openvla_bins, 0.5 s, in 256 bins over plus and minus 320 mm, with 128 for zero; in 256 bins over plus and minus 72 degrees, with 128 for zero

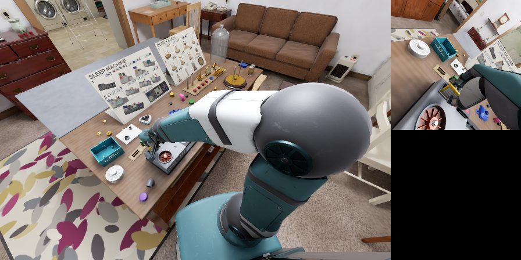R -184 74 655, 6 55 83, -84 -43 34, 15, tips 15 32 124, 21 62 126, 4 62 125. Base. Head -13 51. Camera 652, 0 -64 -77

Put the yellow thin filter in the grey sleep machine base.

128 121 119 128 128 128 40 128 128 128 128 128 128 128 128 128 128 128 128 128 128
